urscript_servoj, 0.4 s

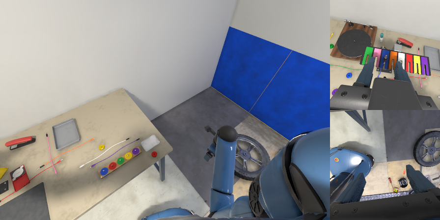R joints 28 -8 124 1 -110 126, 353 -359 180, 9 -3 -100, 44 -90 7, 94. L joints 70 52 57 35 -75 -48, 448 859 384, 69 27 -67, 36 -93 0, 47. Torso joints 801. Base. Camera 105 -20 923, 62 -18 -76, -27 -96 0
servoj([0.4969, -0.1459, 2.1567, 0.0192, -1.9165, 2.1933]) # right
rq_move(0) # right
servoj([1.2207, 0.9037, 0.9886, 0.6129, -1.3166, -0.8292]) # left
rq_move(126) # left
set_torso([0.801])
set_base([0.000, 0.000, 0.0000])

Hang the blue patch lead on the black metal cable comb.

servoj([0.4959, -0.1453, 2.1560, 0.0188, -1.9165, 2.1942]) # right
servoj([1.2917, 0.8440, 1.2699, 0.6322, -1.5364, -0.7513]) # left
